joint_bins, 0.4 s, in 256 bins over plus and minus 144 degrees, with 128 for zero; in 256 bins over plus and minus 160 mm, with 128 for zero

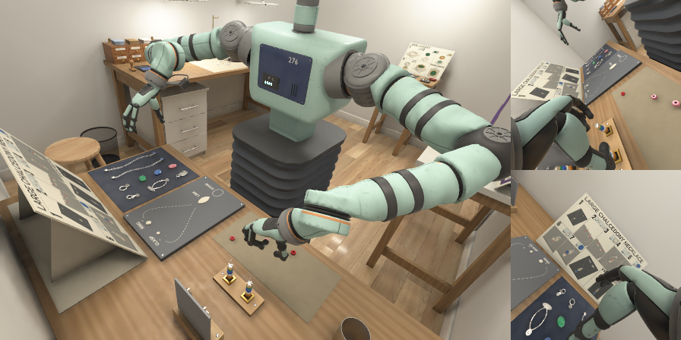R joints 43 66 -37 137 80 -108 103, 413 -216 219, 0 0 -100, 100 0 0, 81, tips 13 -10 103, 18 89 104, 3 90 105. L joints 49 79 -62 105 125 -53 -39, 424 274 124, 0 1 -100, -27 96 1, 29, tips 13 -11 91, 13 -68 91, 6 -36 62. Torso joints 301. Base. Camera 727 472 582, -63 -52 -57, -69 72 10

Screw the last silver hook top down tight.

128 128 128 128 128 128 128 255 128 128 128 128 128 128 128 128 128 124 135 127 143 80 139 194 92 128 128 128 128 128 128 128 128 128 129 128 128 128
